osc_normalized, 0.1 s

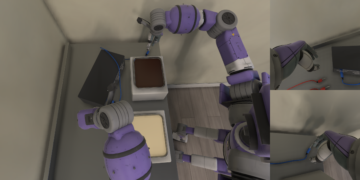R 527 -427 86, 12 30 -95, -20 -93 -32, 40, tips 15 19 125, 23 74 125, 6 74 125, -10 40 66. L 654 55 198, 6 -25 -97, -90 -43 6, 24, tips 15 -27 124, 24 -66 126, 6 -66 125, -10 -40 66. Base. Camera 486 134 749, 7 -37 -93, -97 -26 3

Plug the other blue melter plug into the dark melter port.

[-0.021, -0.005, -0.044, 0.013, -0.001, -0.044, 0.16, 0.000, 0.000, 0.000, 0.000, 0.000, 0.000, 0.000, 0.000, 0.000, 0.000, 0.000, 0.000, 0.000, 0.000, 0.000, 0.000, 0.000, 0.000, 0.49, 0.000, 0.000, 0.000, 0.000, 0.000, 0.000, 0.000, 0.000, 0.000, 0.000, 0.000, 0.000, 0.000, 0.000, 0.000]
